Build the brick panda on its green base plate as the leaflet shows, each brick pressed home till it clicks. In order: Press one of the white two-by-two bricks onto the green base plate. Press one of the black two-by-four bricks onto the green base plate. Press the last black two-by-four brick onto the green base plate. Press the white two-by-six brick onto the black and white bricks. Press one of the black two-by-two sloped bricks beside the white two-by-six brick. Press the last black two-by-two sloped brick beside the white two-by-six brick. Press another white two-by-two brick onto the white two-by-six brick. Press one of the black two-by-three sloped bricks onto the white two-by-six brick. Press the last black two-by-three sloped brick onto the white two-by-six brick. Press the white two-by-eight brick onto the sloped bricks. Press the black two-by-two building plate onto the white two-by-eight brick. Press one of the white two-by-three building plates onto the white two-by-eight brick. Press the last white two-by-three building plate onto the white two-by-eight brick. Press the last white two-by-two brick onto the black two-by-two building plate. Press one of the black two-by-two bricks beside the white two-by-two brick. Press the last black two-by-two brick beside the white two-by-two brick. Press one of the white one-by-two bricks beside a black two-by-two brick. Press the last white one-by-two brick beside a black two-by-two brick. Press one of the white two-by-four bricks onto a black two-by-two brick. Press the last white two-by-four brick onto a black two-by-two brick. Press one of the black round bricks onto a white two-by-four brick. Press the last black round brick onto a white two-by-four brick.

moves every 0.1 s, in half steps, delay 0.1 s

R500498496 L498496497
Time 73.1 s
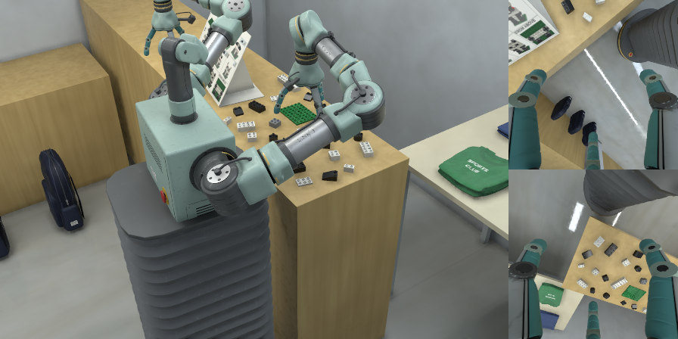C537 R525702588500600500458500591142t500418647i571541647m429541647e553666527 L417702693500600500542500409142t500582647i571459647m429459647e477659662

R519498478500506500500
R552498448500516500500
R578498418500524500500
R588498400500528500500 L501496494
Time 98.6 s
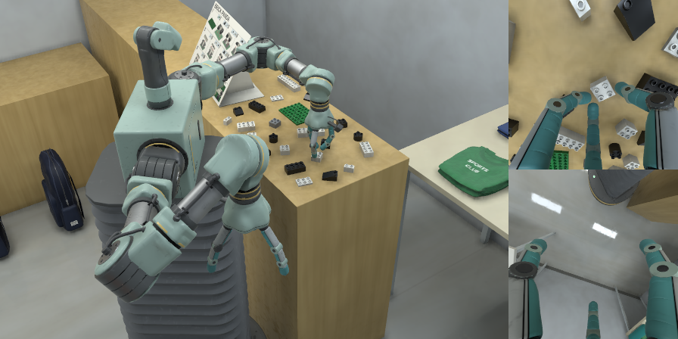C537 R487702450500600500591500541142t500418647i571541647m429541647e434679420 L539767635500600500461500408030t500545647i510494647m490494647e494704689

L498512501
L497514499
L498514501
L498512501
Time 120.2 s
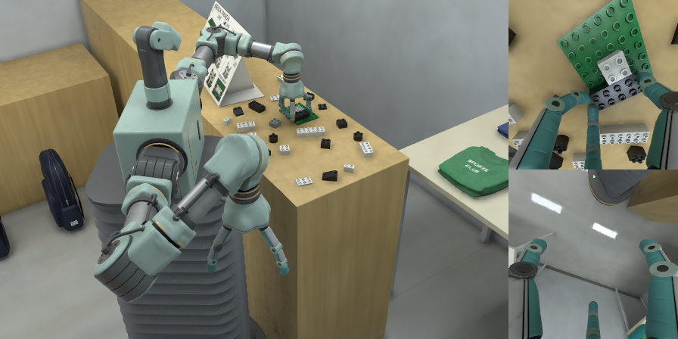C537 R487702450500600500591500541142t500418647i571541647m429541647e434679420 L520770691500600498587501549054t500578644i512494647m488493647e452701708

Lt500505500i499500500m501500500
Lt500502500
Lt500499501m501500500
Lt500496502
Lt500495502
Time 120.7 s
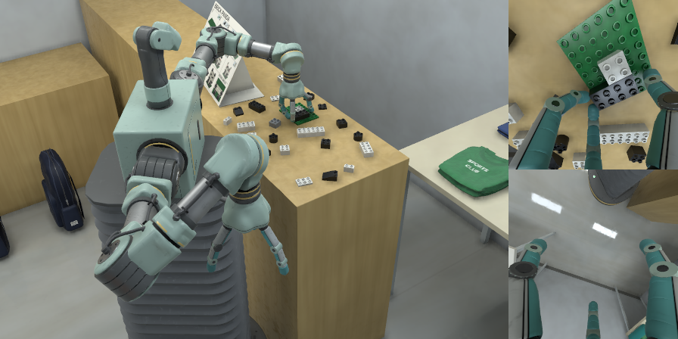C537 R486702450500600500591500541142t500418647i571541647m429541647e434679420 L520770691500600498587501549059t500585644i512493647m488493647e452701708

Lt500495502
hold
hold
hold
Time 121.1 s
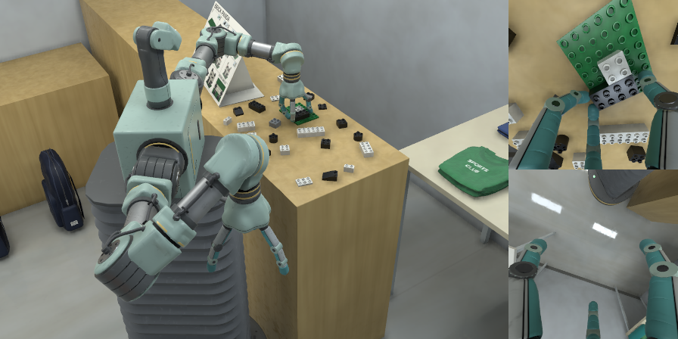C537 R487702450500600500591500541142t500418647i571541647m429541647e434679420 L520770691500600498587501549055t500579646i512493647m488493647e452701708

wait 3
L494472497500492500500
L488448500500480500500
L475438509500456500500
L462448523500434500500
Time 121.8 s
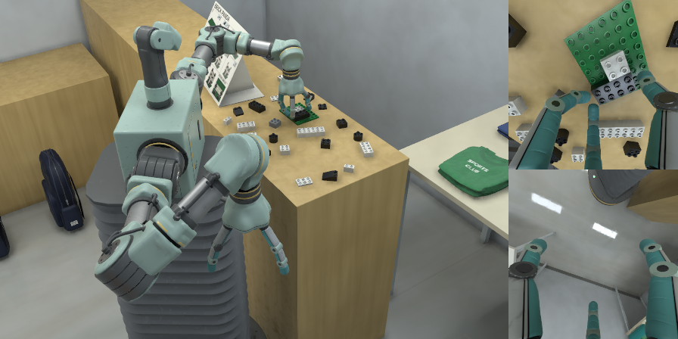C537 R487702450500600500591500541142t500418647i571541647m429541647e434679420 L520766691500600498583501555055t500578647i512493647m488493647e451700708

L449468535500416500500
L443482541500408500500
L440492545501404502500e439488506
L438498546501404502500e440492503
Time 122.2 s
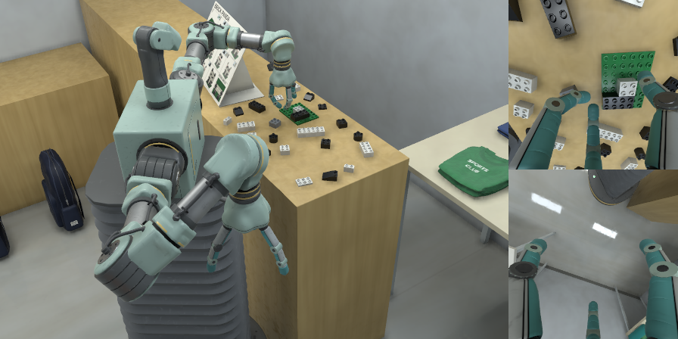C537 R486702450500600500591500541142t500418647i571541647m429541647e434679420 L510760698501600499542501591055t500578647i512493647m488493647e440696709

L440500545501402502500e445496500
L442500544500402500500
L446502539500402500500
L449504535500404500500
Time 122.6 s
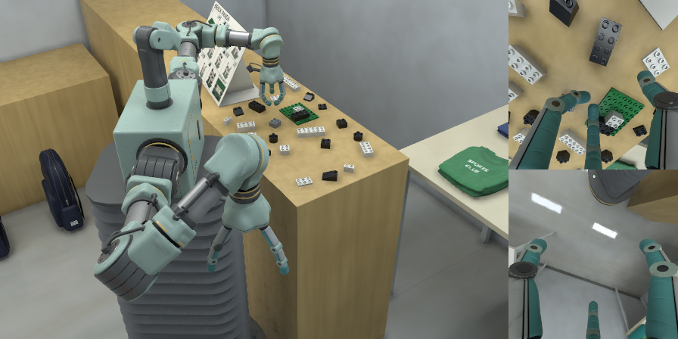C537 R487702450500600500591500541142t500418647i571541647m429541647e434679420 L502761705501600500493500600055t500578647i512493647m488493647e433696709

L458506528501412502500
L465510524501424502500
L476514518501442502500
L483516511500460500500e488510500
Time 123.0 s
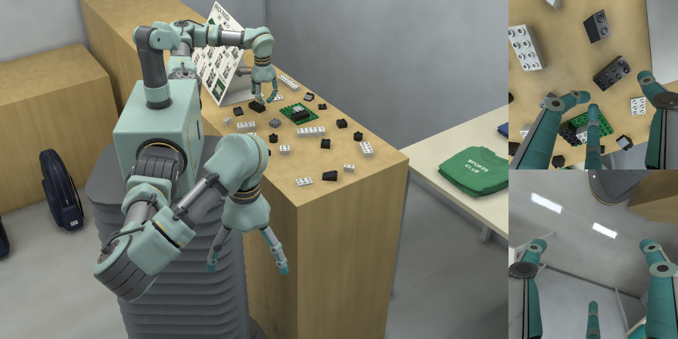C537 R486702450500600500591500541142t500418647i571541647m429541647e434679420 L495762710500600500445500584055t500578647i512493647m488493647e426695708

L489512506500478500500
hold
L497498499500496500500
hold
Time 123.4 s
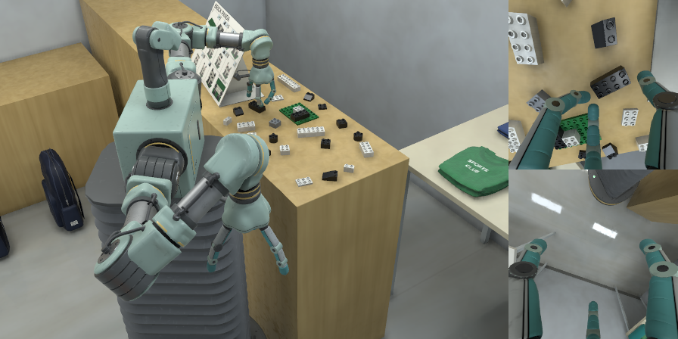C537 R487702450500600500591500541142t500418647i571541647m429541647e434679420 L493764711500600500434500575055t500578647i512493647m488493647e424696708

hold
L497512499
L497526499
L497536499
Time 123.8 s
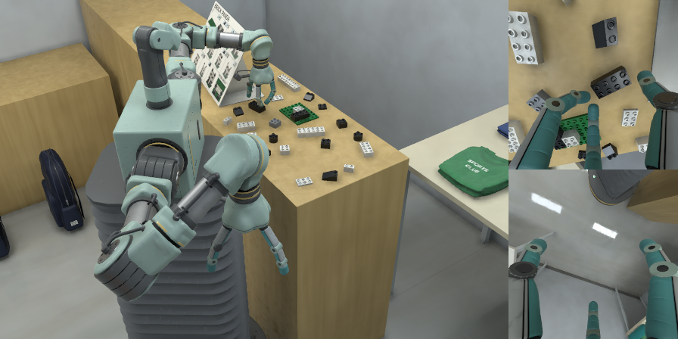C537 R487702450500600500591500541142t500418647i571541647m429541647e434679420 L493765711500600500434500575055t500578647i512493647m488493647e424696708

L499532498
L497522499
L497510499
hold
